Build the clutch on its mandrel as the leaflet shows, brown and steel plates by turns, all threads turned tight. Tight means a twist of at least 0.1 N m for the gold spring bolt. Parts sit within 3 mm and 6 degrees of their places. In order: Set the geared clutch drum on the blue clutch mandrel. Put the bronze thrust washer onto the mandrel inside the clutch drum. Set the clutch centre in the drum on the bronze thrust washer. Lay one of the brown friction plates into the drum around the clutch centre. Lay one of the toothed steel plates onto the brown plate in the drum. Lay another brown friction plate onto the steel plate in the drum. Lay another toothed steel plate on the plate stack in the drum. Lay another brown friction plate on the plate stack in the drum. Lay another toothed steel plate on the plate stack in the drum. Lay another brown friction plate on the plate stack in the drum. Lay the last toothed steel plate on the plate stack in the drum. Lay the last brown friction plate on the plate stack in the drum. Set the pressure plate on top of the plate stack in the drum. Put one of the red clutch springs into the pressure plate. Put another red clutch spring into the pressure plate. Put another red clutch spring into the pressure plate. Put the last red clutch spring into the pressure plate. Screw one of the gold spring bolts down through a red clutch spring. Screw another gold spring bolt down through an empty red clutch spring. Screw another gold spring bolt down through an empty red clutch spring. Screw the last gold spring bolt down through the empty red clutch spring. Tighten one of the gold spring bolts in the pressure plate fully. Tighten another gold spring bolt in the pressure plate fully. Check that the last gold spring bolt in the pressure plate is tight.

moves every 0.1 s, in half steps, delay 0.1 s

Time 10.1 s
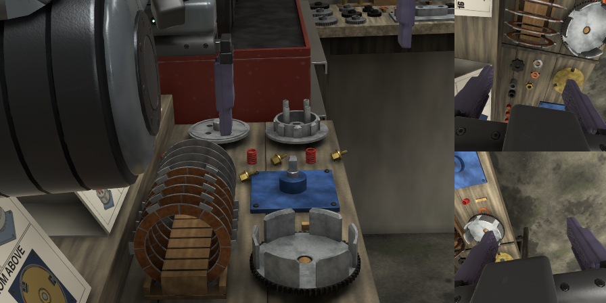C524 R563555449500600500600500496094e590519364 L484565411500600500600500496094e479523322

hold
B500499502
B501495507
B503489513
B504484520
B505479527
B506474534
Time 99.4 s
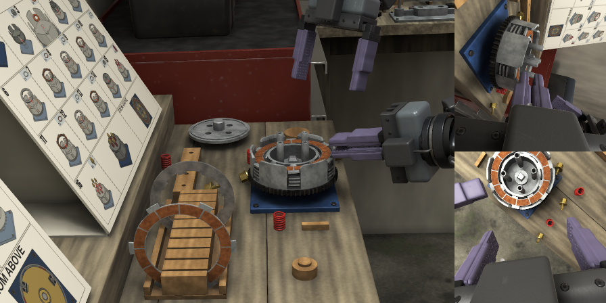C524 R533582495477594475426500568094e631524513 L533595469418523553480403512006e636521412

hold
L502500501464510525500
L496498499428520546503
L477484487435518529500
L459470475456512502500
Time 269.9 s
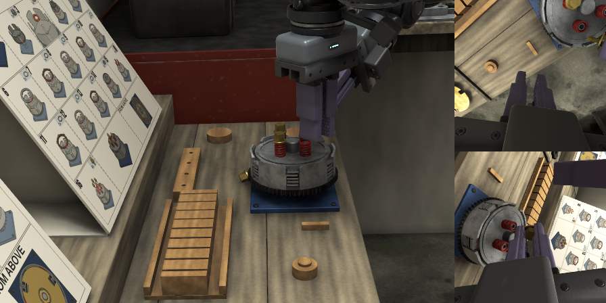C524 R526584474442558443468419451012e614516568 L524583448500600500572500570014e603524410

R496506507526496474500 L501514452500468500500
R495504509528496475500 L499514454500468500503
R495504509528496475500 L499514454500468500500
R495504509526496474500 L499514454500468500500
R497504510526496474500 L499514454500466500500
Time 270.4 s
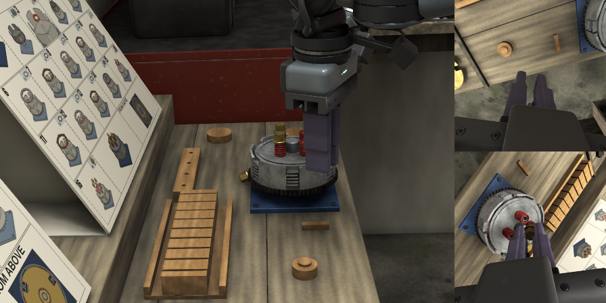C524 R525586476460582460453444432012e606519565 L524588435500600500547499588014e608523408

R497502512528496475500 L500514456500470500500
R497502512528496475500 L502508473498482499500
R497500510527496472500 L500502492
R497500512527496472500
R497502510528496475500
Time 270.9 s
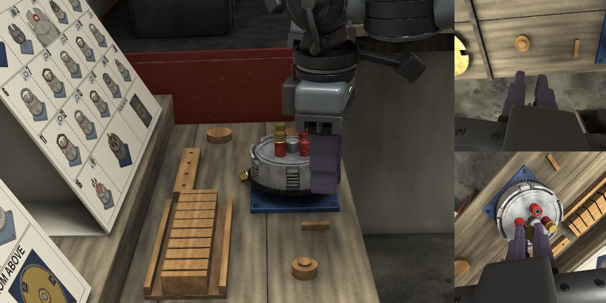C524 R524586479484597482446476419012e599523550 L524590427500600500530500595017e610522408

R497506510526496476500
R498508508523498480500
R501506504
R501502502503500497500
hold
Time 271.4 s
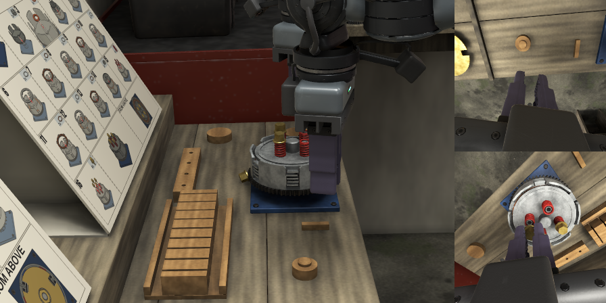C524 R524587481500600500446500416012e594525533 L524590427500600500530500595017e610522408

hold
hold
hold
R498510499
R498520499
R498520501
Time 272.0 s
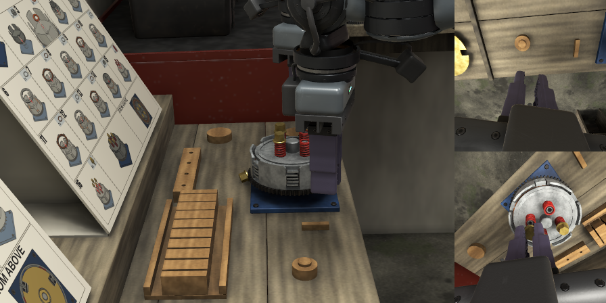C524 R524588481500600500446500416012e593525533 L524590427500600500530500595017e610522408

R500514500
R502512501
R500512500
R500508500
hold
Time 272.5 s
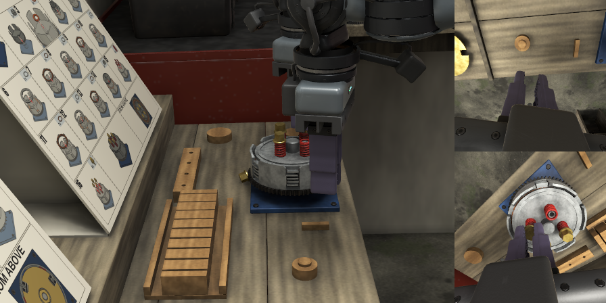C524 R523592481500600500446500416012e591525535 L524590427500600500530500595017e610522408

hold
R500504500500544500500
R500504500500588500500
R500504500500604500500
R500504500500606500500
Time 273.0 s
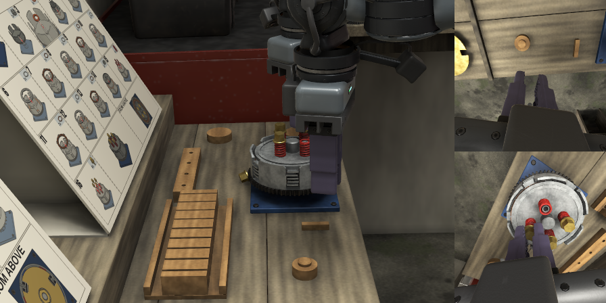C524 R523592482500600500416500445012e593525535 L524590427500600500530500595017e610522408

R500504500502606501500
R500504500500606500500
R500504500500608500500
R498504499500608500500
R498504499500606500500
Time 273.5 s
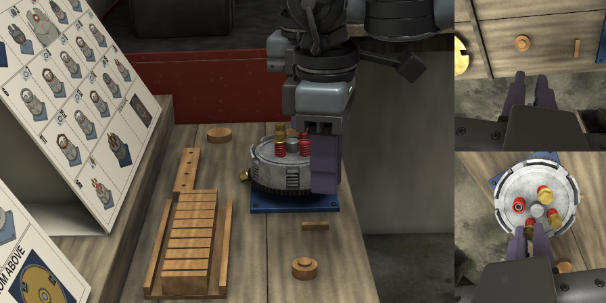C524 R524592482500600500409500542012e596525535 L524590427500600500530500595017e610522408

R498504499500606500500
R498504499500606500500
R498504499500606500500
R498504499500606500500e495498474
R498504501500606500500
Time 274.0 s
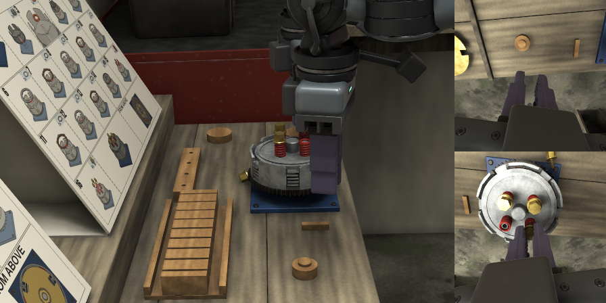C524 R524592481501600500487500599012e596525532 L524590427500600500530500595017e610522408

R498504501500606500500
R498504501502608501500
R498504499502608501500
R498504501499606502500
R499504502499606502500
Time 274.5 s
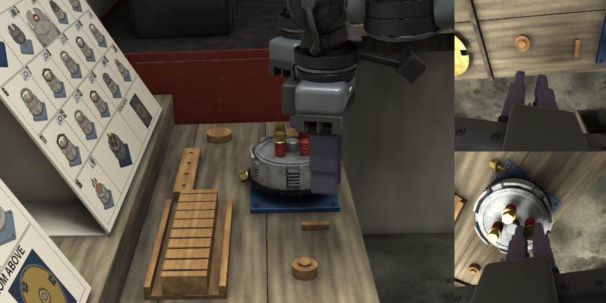C524 R524592481500600500577500564012e594524524 L524590427500600500530500595017e610522408

R500504500500608500500e501494467
R499504502500608500500e501498490
R499504502500606500500e503498497
R499504502500606500500e501498498
R499504502500606500500e501500498
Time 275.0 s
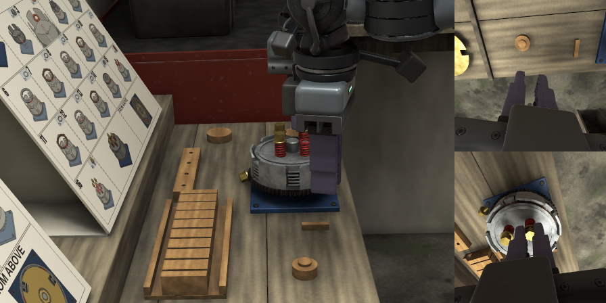C524 R523592481500600500595500470012e594523517 L524590427500600500530500595017e610522408

R502504501500608500500e502500499
R502504501500600500500e502498499
R502504501500562500500
hold
hold
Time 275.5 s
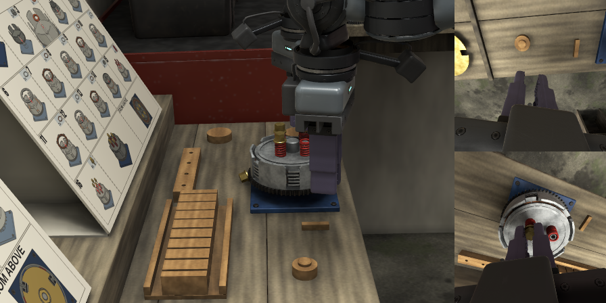C524 R523593481500600500547500412012e594523517 L524590427500600500530500595017e610522408

hold
R502504501501500498510
R502504501501500498509
hold
hold
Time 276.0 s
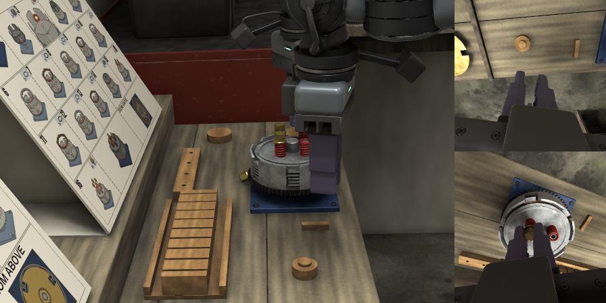C524 R523593482500600500547500412020e594523517 L524590427500600500530500595017e610522408

hold
hold
R500500500500476500500
R498500499500434500500
R498500501499406502500e505508547
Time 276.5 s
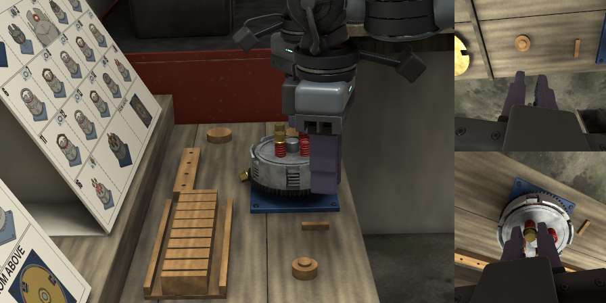C524 R524593481500600500559500419021e594523518 L524590427500600500530500595017e610522408

R500500500500396500500
R502500501500396500500
R500498500498396499500
R500500500498396499500
R500500500498396499500
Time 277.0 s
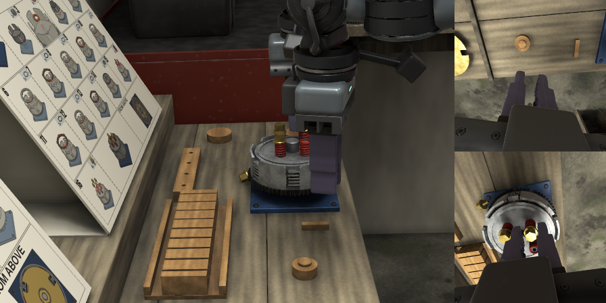C524 R523593482500600500600500506021e595525528 L524590427500600500530500595017e610522408

R500500500500396500500
R502500501500398500500
R500500500498398499500
R501500498498396499500
R500500500500396500500
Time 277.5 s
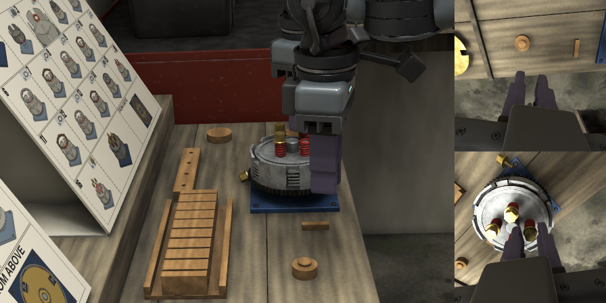C524 R523593481500600500549500587021e596525533 L524590427500600500530500595017e610522408

R499500502500396500500
R500500500500396500500
R501500498500396500500
R500500500500396500500
R498500499500396500500
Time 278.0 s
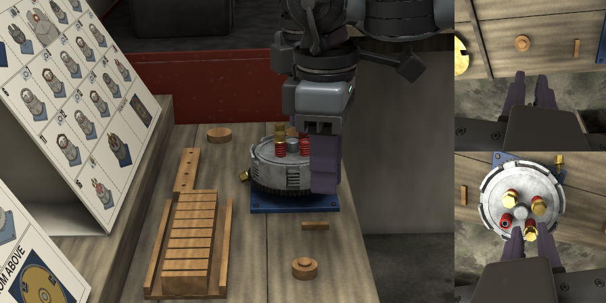C524 R524593481500600500452500588021e595525536 L524590427500600500530500595017e610522408

R498500499501398498500
R500498500501398498500
R500498500498396499500
R500500500498396499500e468496503
R500500500500396500500
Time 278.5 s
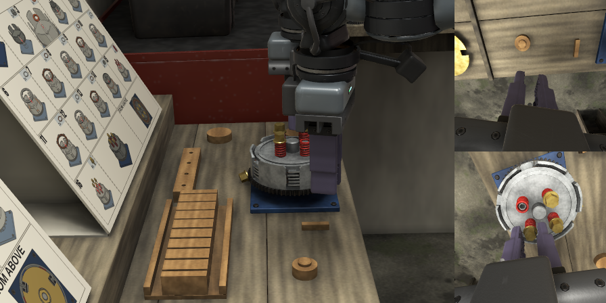C524 R523593482500600500401500517021e590525536 L524590427500600500530500595017e610522408

R500500500500396500500
R500500500501396498500
R500500500501396498500
R500500500500422500500e468494509
R502500501500464500500
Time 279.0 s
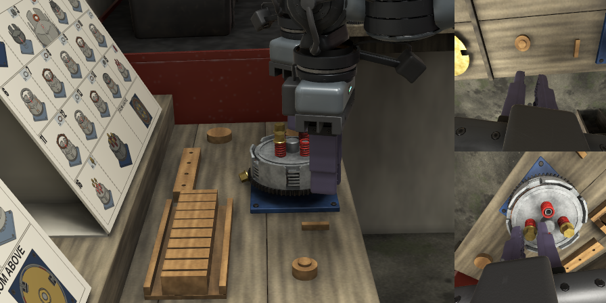C524 R523592482500600500439500420021e578523538 L524590427500600500530500595017e610522408

hold
hold
R498500499500502500479
hold
R500500500
hold
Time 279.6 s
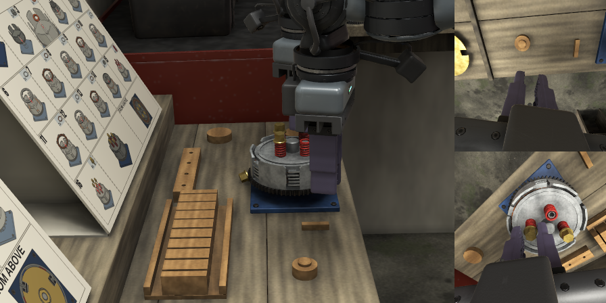C524 R523593481500600500446500416021e576522539 L524590427500600500530500595017e610522408

hold
hold
R500500500500524500500
R500500500500566500500
R500500500500594500500
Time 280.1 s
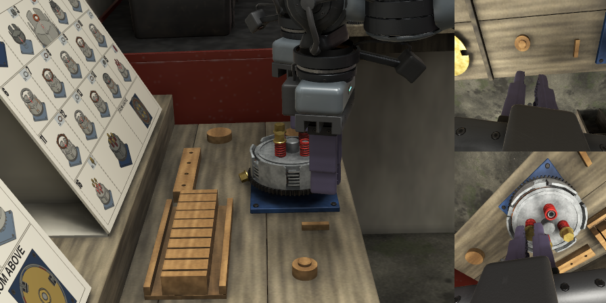C524 R523593482500600500440500420012e578523538 L524590427500600500530500595017e610522408

R500500500500604500500
R500500500500606500500
R500500500500606500500
R500500500498604499500
R500500500498602499500
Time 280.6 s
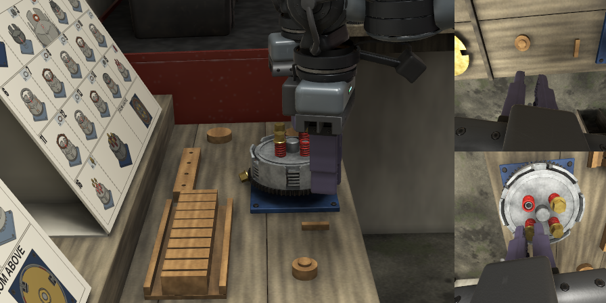C524 R523593482499600501400499504012e588524536 L524590427500600500530500595017e610522408

R500500500500604500500
R500500500500604500500
R500500500498604499500
R500500500498604499500
R500500500500604500500
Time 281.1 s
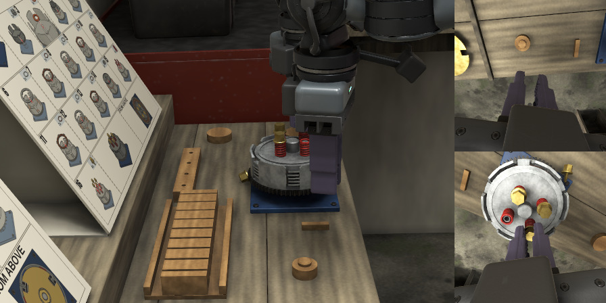C524 R523593482500600500450500587012e594525536 L524590427500600500530500595017e610523408

R500500500500604500500
R500500500500604500500
R500500500500604500500
R500500500500604500500
R500500500500604500500
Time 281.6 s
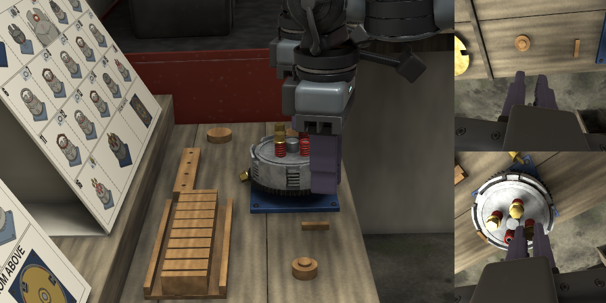C524 R523593482500600500547500588012e596525534 L524590427500600500530500595017e610523408

R500500500500604500500
R500500500499602502500
R500500500499604502500
R500500500498604499500
R500500500498604499500
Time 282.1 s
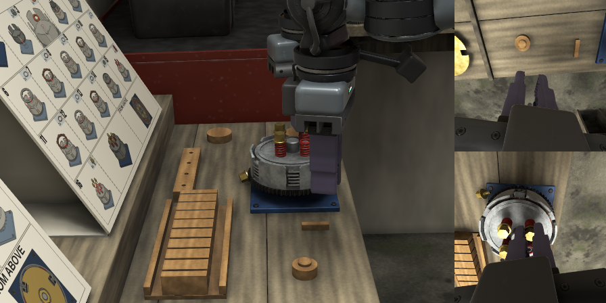C524 R523593482500600500600500508012e595525529 L524590427500600500530500595017e610522408

R500500500500604500500
R500500500500604500500
R500500500500604500500e499492460
R500500500500580500500
R500500500500536500500e501498488
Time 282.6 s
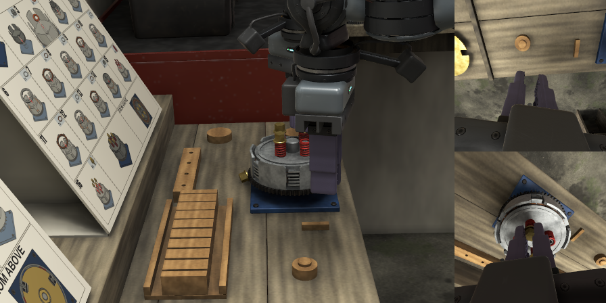C524 R523593482500600500560500420012e594523519 L524590427500600500530500595017e610522408

R500500500500508500500
hold
hold
R500500500500498500510
R500500500500500500509
R500500500500500500500
